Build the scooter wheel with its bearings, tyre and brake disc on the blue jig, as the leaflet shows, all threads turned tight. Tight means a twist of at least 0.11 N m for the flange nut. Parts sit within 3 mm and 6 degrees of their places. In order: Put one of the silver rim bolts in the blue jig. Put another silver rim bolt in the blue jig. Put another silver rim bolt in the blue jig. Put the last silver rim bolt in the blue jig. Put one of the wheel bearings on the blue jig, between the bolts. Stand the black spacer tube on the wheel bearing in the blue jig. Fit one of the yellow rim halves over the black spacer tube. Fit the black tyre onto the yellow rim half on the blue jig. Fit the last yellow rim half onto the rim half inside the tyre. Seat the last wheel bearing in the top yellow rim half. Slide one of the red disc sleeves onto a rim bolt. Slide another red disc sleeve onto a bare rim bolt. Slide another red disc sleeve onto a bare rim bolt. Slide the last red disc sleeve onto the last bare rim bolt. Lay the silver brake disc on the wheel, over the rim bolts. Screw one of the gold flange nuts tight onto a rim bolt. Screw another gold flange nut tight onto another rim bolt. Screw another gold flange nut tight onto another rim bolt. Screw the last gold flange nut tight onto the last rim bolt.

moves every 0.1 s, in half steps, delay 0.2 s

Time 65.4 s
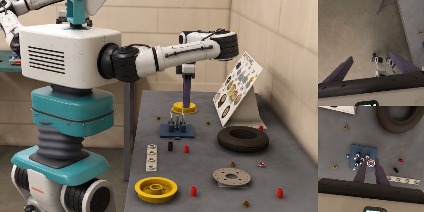C518 R522633662500600499501499400026e548559594 L404591725500600500596500473128e336549705

R495552508
R500532500
R501510498
hold
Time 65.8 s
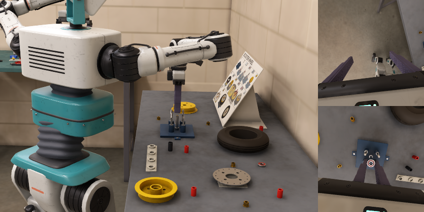C518 R518644668500600500500500400026e547564599 L404591725500600500596500473128e336549705

hold
R503508499
R503518499
R502526501
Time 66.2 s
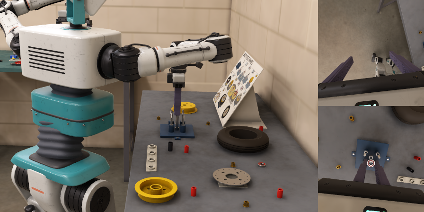C518 R518644668500600500500500400026e547564599 L404591725500600500596500473128e336549705

R500532500e498508506
R500542500e500512504
R500548500e501518503
R500542500
